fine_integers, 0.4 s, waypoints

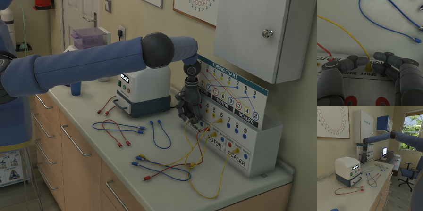R 862 -151 984, 5 2 -100, -21 98 1, 11, tips 0 -17 158, 15 17 160, -15 16 160. Base. Camera 79 -1747 1909, 33 84 -44, 94 -34 5
86184,-15134,98416,-3326,30742,181,1062,0,-1653,15820,1517,1671,15982,-1517,1646,15967,0,0,0

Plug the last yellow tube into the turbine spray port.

86674,-15113,98592,-3340,30691,183,1583,0,-2153,15820,1517,1709,15973,-1517,1670,15985,31,5,7
